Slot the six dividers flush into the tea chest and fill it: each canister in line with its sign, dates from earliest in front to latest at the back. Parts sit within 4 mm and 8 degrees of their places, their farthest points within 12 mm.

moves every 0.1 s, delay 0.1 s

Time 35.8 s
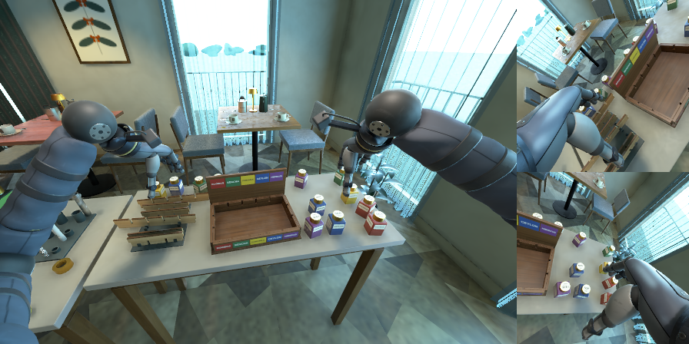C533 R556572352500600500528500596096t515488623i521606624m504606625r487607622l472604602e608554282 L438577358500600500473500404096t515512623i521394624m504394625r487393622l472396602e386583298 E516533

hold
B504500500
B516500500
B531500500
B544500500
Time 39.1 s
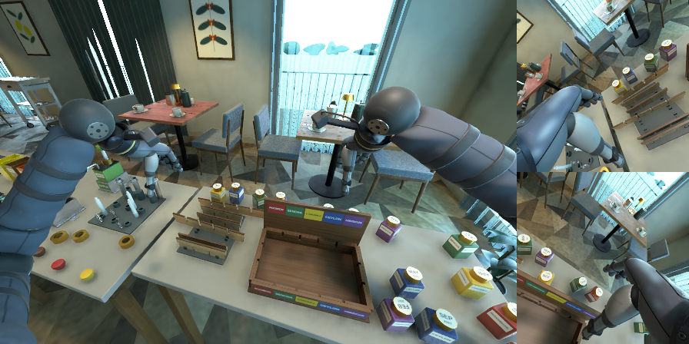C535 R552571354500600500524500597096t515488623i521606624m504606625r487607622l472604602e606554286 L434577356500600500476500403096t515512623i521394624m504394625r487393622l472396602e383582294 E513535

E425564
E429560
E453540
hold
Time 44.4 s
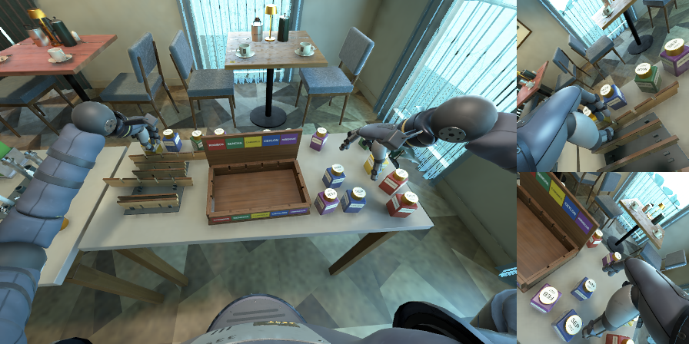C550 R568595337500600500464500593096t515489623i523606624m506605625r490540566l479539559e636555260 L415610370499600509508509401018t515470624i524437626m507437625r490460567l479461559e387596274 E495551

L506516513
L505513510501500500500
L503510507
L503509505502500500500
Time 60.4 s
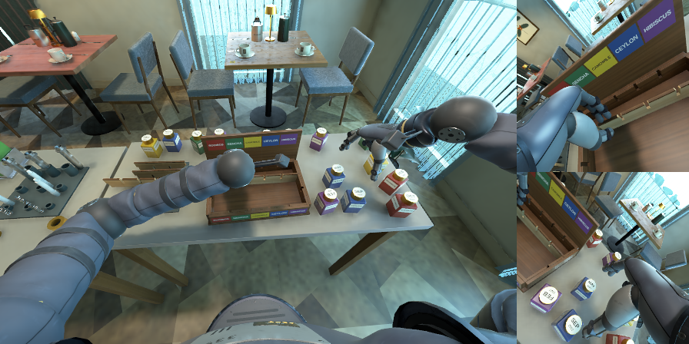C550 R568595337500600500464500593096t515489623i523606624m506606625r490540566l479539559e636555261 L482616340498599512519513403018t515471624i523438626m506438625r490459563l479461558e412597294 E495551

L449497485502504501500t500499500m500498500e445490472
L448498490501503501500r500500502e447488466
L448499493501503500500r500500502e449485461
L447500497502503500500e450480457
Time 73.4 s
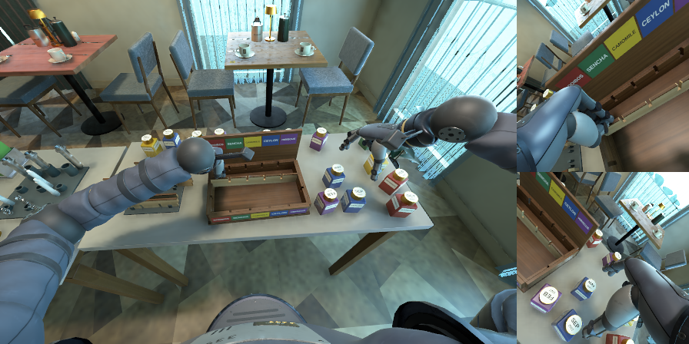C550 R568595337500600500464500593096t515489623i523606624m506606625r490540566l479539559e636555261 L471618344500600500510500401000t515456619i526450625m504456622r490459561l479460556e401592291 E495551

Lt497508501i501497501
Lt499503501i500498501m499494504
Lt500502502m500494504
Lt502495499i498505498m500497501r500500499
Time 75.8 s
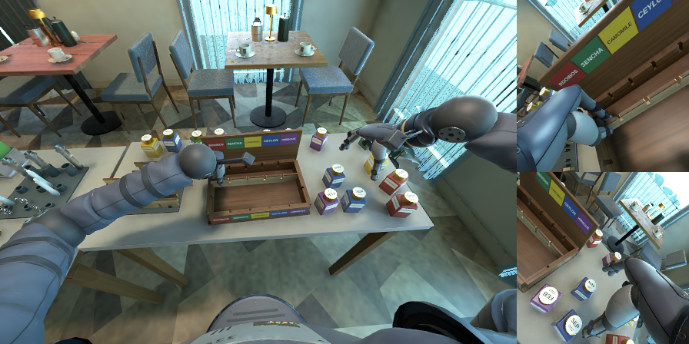C550 R568595337500600500464500593096t515489623i523606624m506605625r490540566l479539559e636555261 L471622344500600500510500401002t515466625i524449626m506449626r490460566l479461559e401593290 E495551

L500500500499500500500l501500497
L500500501498500500500r500500497
L500500502497500499500r500500497l501500498
L500501502
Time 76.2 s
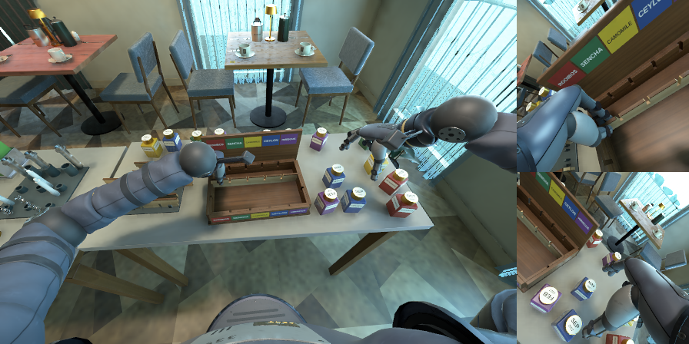C550 R568595337500600500464500593096t515489623i523606624m506606625r490540566l479539559e636555261 L471622344500600498510498401002t515466625i524449626m506449625r490460562l479461557e401593290 E495551

L500501502499500500500r500499498l500499498
hold
hold
L500501501
hold
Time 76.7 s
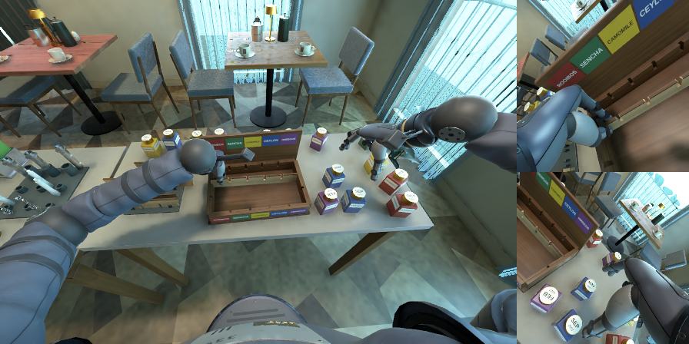C550 R568595337500600500464500593096t515489623i523606624m506605625r490540566l479539559e636555261 L471622345500600497511497401002t515466625i524450626m506449625r490459560l479460554e401593290 E495551

L500501501501500500500
L500502500502500500500
L500503499503500500500
L500505499
L500508499
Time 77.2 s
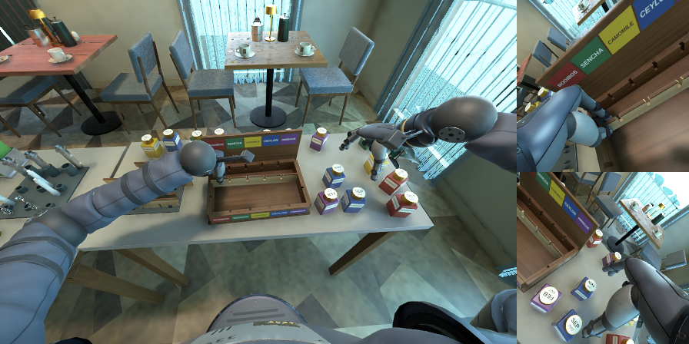C550 R568595337500600500464500593096t515489623i523606624m506606625r490540566l479539559e636555261 L471622345500600499511499401002t515466625i524450626m506449625r490459560l479460554e401594290 E495551

L500511499
L499511499
L499509499
hold
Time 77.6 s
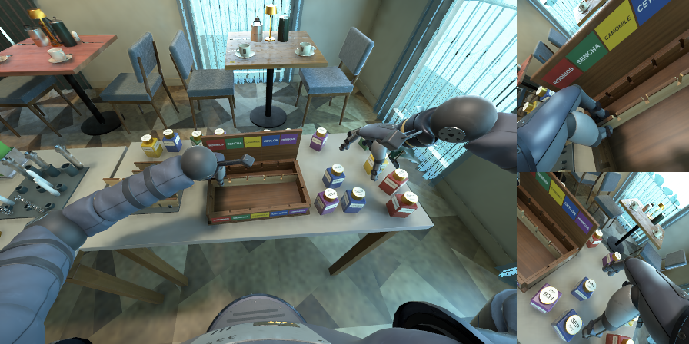C550 R568595337500600500464500593096t515489623i523606624m506605625r490540566l479539559e636555261 L471625345501600500511500401002t515466625i524450626m506449625r490459560l479460554e400595288 E495551

hold
hold
hold
hold
hold
hold
hold
hold
hold
hold
hold
Lt499493498m500501500
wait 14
L500502500t500491498m500502499
L500500500t501485495i498507497m499505497
L500499500t502478492i497510496m499508496r500499498l500499499
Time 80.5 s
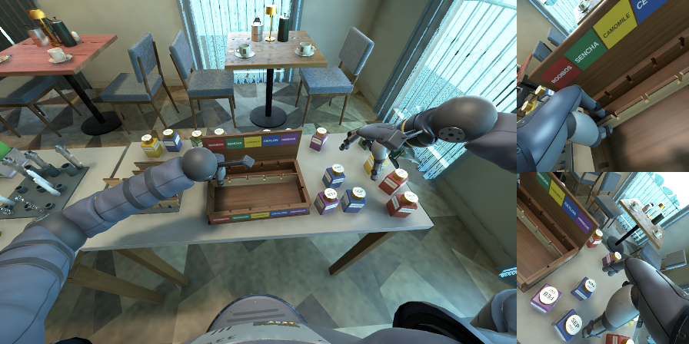C550 R568595337500600500464500593096t515489623i523606624m506606625r490540566l479539559e636555261 L471625345500600500511500401002t515465625i524450626m507449626r490459560l479460554e401595289 E495551

Ll500499498
Lr500499497
Ll500499498
Lr499499498
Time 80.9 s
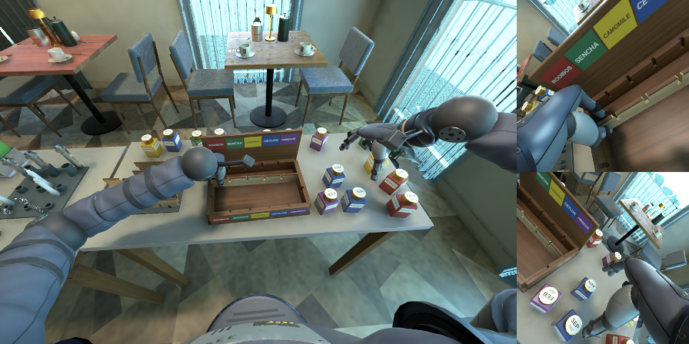C550 R568595337500600500464500593096t515489623i523606624m506605625r490540566l479539559e636555261 L471625344500600500511500401000t515465625i524450625m506450625r490458558l478459553e401595289 E495551

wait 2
L500500501
L500500502
L500500502
L500500502
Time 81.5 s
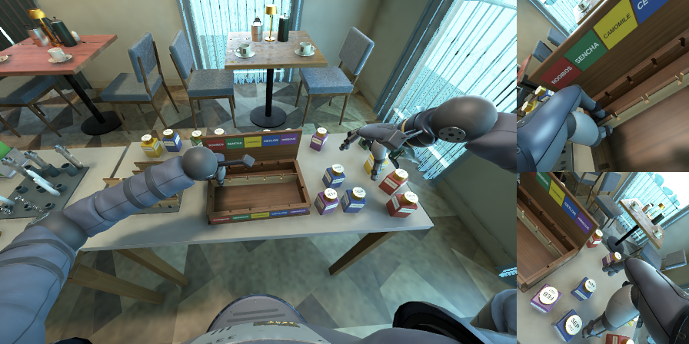C550 R568595337500600500464500593096t515489623i523606624m506605625r490540566l479539559e636555261 L471625345500600500511500401000t515465625i524450625m506450625r489457556l478458551e401595289 E495551

hold
L500501501
hold
hold
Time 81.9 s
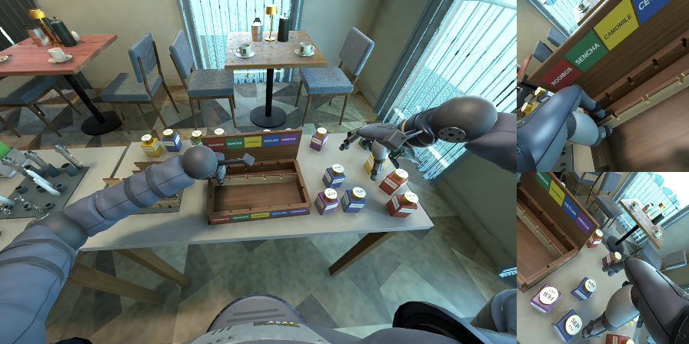C550 R568595337500600500464500593096t515489623i523606624m506606625r490540566l479539559e636555261 L471625346500600500511500401000t514465625i524451625m506450625r489457556l478458551e401595289 E495551

L500501501
L500502501
L500502500
L500502499
hold
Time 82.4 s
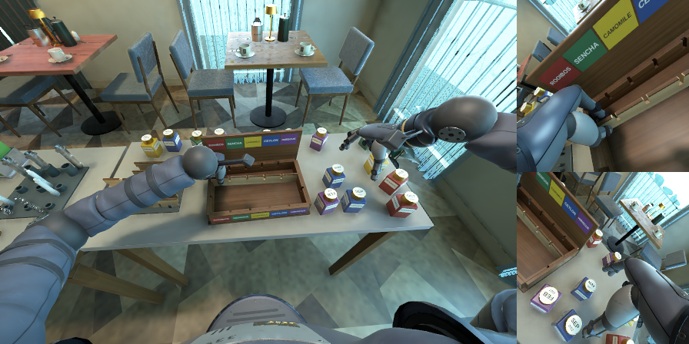C550 R568595337500600500464500593096t515489623i523606624m506606625r490540566l479539559e636555260 L471626346500600500511500401000t514465625i524451625m506450625r489457556l478458551e401595289 E495551

hold
hold
Lt502478491i498508497l500500499
hold
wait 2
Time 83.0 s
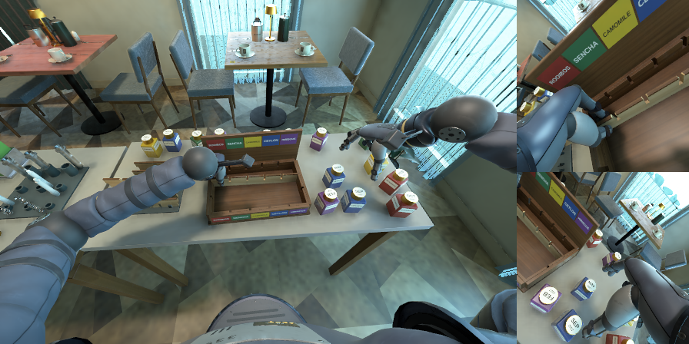C550 R568595337500600500464500593096t515489623i523606624m506606625r490540566l479539559e636555261 L471626346500600500511500401000t515465624i524450625m506450625r489457556l478458551e401595289 E495551

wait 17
L500503500500500499500
L499507499501500498500
L499508499501500497500
L499507500500501497500
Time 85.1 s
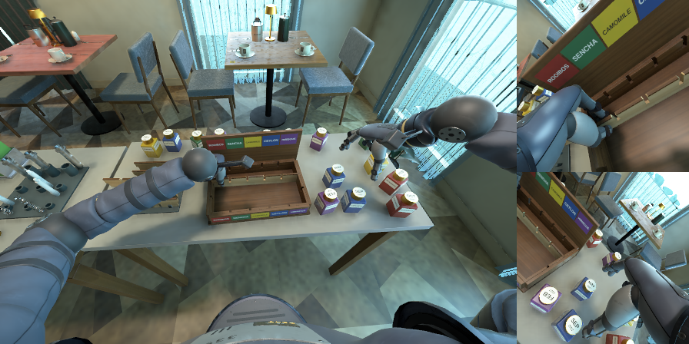C550 R568595337500600500464500593096t515489623i523606624m506606625r490540566l479539559e636555260 L471628346502600501511500401000t515465624i524450626m506450625r489457556l478458551e400596287 E495551

L499505500500501498500
L499503500500500499500t501483494i498506498m499505497
L500501499t500494498i499502499m500502499
L500499498t500501500i500499500m500499500
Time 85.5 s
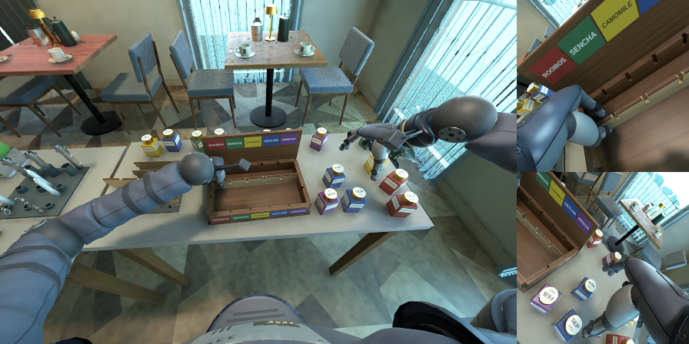C550 R568595337500600500464500593096t515489623i523606624m506605625r490540566l479539559e636555261 L471630346505600500511500401000t515465624i524450626m506449626r489457556l478458551e399597285 E495551

L500498497t500502500i500498501m500498500
L501496497t500503500i500497501m500497500
L501487497500500501500t500504500i501493502m500496500e500493506
L501478497500500502500i500492499m500493499r500501502l500501501e501489510
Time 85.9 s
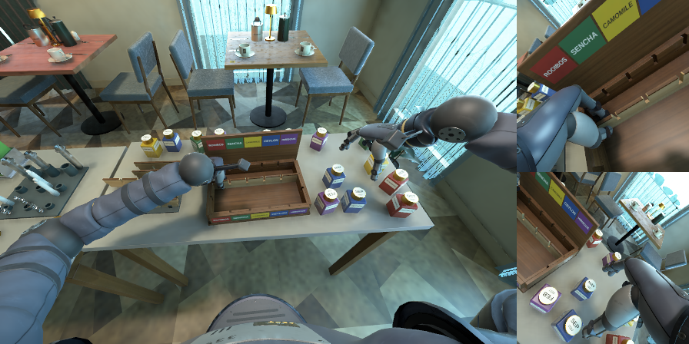C550 R568595337500600500464500593096t515489623i523606624m506606625r490540566l479539559e636555260 L471629345505600500511500401007t515468624i524446627m507446626r489457556l478458551e399596286 E495551

L501477499t500505500i499487497m500489498r500500504l501503503
L498480498t500501500i499491498m500493499r500502506l501502506
L485484489502502501500t500499500i500496500r500501503l501501504
L471488480504502501500i500501501m500500501r500500502
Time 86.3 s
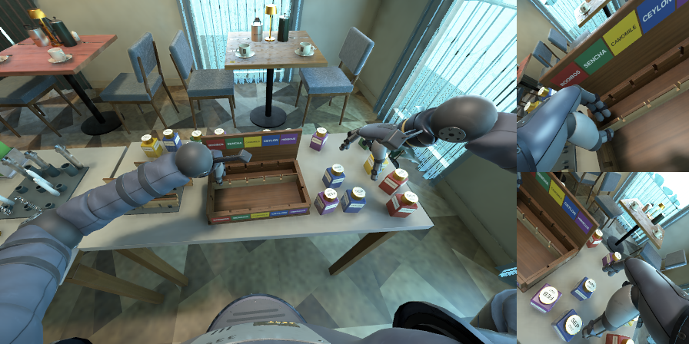C550 R568595337500600500464500593096t515489623i523606624m506605625r490540566l479539559e636555260 L471620344504600500511500401021t514472624i524435625m507436624r490458560l478460554e399593289 E495551

L461493477505502501500r500500502l500500502
L455496479505502501500l500500503
L452498485504502501500r500500502l500500502e456478455
L450499490503502501500r500500502l501500502
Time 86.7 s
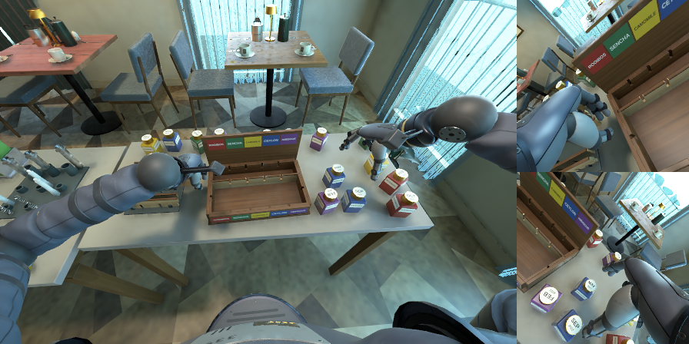C550 R568595337500600500464500593096t515489623i523606624m506606625r490540566l479539559e636555261 L452616335502600508507508401019t515470624i524436626m507436625r490459563l478460558e379586271 E495551

L450500497504502501500
L450500503504502501500
L450501510504502501500r500501501
L452502517504501500500
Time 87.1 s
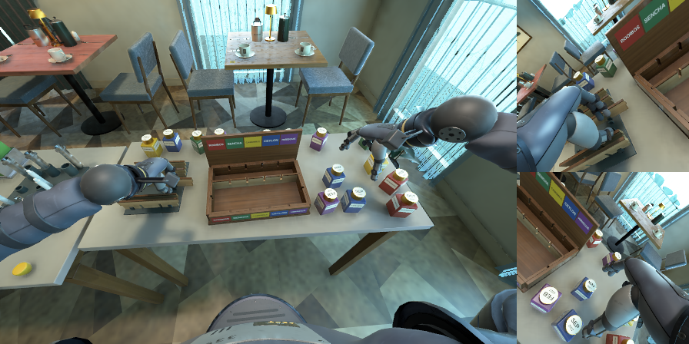C550 R568595337500600500464500593096t515489623i523606624m506605625r490540566l479539559e636555261 L430616335501599514504514401019t515470624i524436626m507436625r490459565l479460559e366574252 E495551

L458503521504501500500
L464504522504502501500
L474505519504502501500
L483505514504501501500
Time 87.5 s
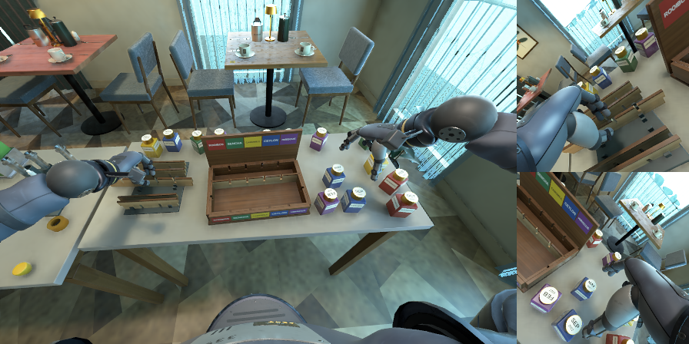C550 R568595337500600500464500593096t515489623i523606624m506606625r490540566l479539559e636555261 L415617343500598519501519402019t515470624i524436626m507436625r490460566l479460559e364570246 E495551

L492503507
hold
hold
hold
hold
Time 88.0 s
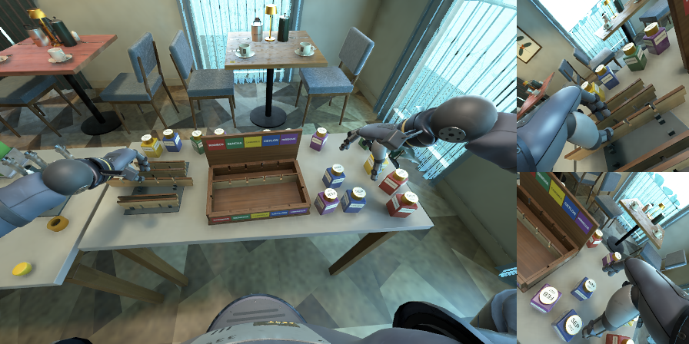C550 R568595337500600500464500593096t515489623i523606624m506605625r490540566l479539559e636555261 L410619347500597522500522403019t515470624i524436626m507436625r490460566l479460559e364570246 E495551

hold
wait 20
L500508500
L501516500
L501518500
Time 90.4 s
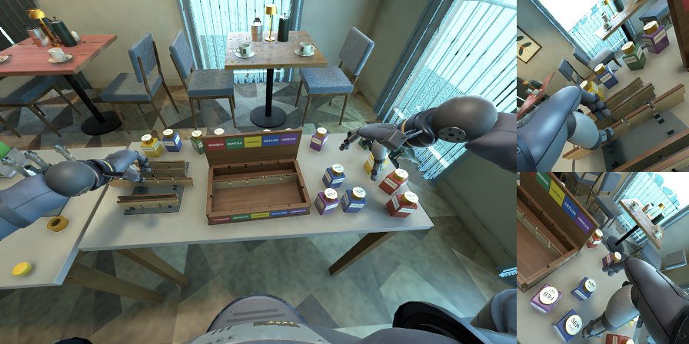C550 R568595337500600500464500593096t515489623i523606624m506605625r490540566l479539559e636555261 L410622347500597522500522403019t515470624i524436626m507436625r490460566l479460559e364571246 E495551

L500515500t500496500i500505500m500504500
L500510500t500495500i500506500m500505500
L500505499i500506500m500505500
Lt500495500i500507500m500506500
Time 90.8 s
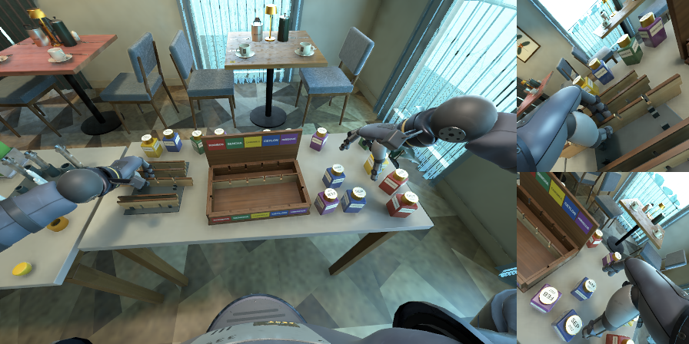C550 R568595337500600500464500593096t515489623i523606624m506605625r490540566l479539559e636555261 L410627347500597522500522403011t515466624i524441626m507440625r490460566l479460559e365573246 E495551

L500500500t500496500i500506500m500505500
Lt500496500i500506499m500506500
Lt500499500i499503499m500501500
Lt501495498i499504498m499501498r500500499l500500499
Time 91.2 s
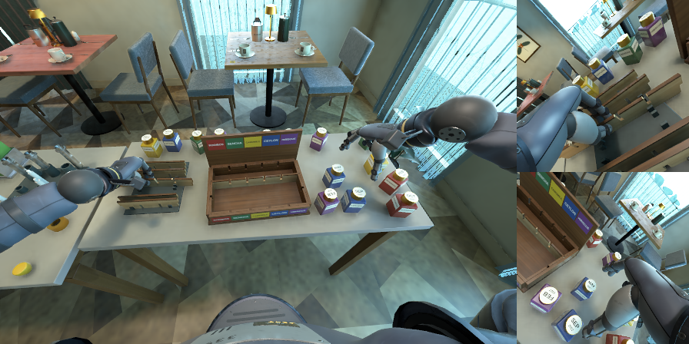C550 R568595337500600500464500593096t515489623i523606624m506606625r490540566l479539559e636555261 L410627347500597522500522403003t515464625i524446626m507446626r490460566l479460559e365573246 E495551

Li499503499m499501499r500500497l500500498
Lt501493498i499504499m500503499l500500497
Lr500500497
hold
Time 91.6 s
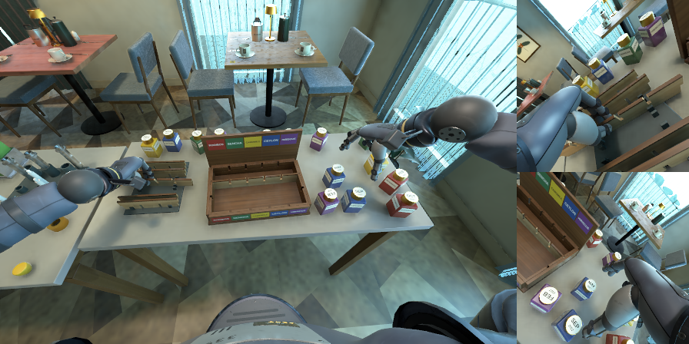C550 R568595337500600500464500593096t515489623i523606624m506606625r490540566l479539559e636555261 L410627347500597522500522403002t515463624i524447626m507446625r490460563l478460557e365573246 E495551

hold
Lr500499498l501499499
L500499500
L501491500
L504480499
